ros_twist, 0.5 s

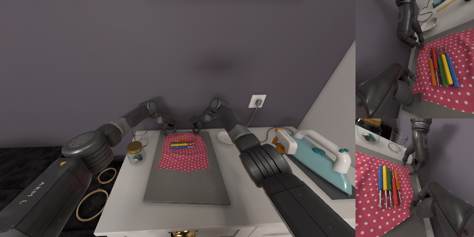R 705 -76 265, 0 0 -100, 52 86 0, 0, tips 15 36 125, 17 51 125, 7 45 63, -10 43 56, -22 42 51. L 705 75 253, 1 0 -100, -55 84 -1, 22, tips 15 -21 125, 15 -72 125, 6 -44 74, -10 -40 66, -21 -39 60. Base. Camera 143 4 705, 85 4 -52, 4 -100 0

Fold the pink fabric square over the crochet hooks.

right_twist: {linear: {x: 0.000, y: 0.000, z: 0.000}, angular: {x: 0.00, y: 0.00, z: 0.00}}
right_gripper: {position: 0.000}
right_thumb: {thumb_x: 0.000, thumb_y: 0.000, thumb_z: 0.000}
right_index: {index_x: 0.000, index_y: 0.000, index_z: 0.000}
right_middle: {middle_x: 0.000, middle_y: 0.000, middle_z: 0.000}
right_ring: {ring_x: 0.000, ring_y: 0.000, ring_z: 0.000}
right_little: {little_x: 0.000, little_y: 0.000, little_z: 0.000}
left_twist: {linear: {x: -0.001, y: 0.002, z: -0.027}, angular: {x: -0.01, y: 0.01, z: 0.00}}
left_gripper: {position: 0.022}
left_thumb: {thumb_x: 0.000, thumb_y: 0.000, thumb_z: 0.000}
left_index: {index_x: 0.000, index_y: 0.000, index_z: 0.000}
left_middle: {middle_x: 0.000, middle_y: 0.000, middle_z: 0.000}
left_ring: {ring_x: 0.000, ring_y: 0.000, ring_z: 0.000}
left_little: {little_x: 0.000, little_y: 0.000, little_z: 0.000}
cmd_vel: {linear: {x: 0.000, y: 0.000}, angular: {z: 0.000}}
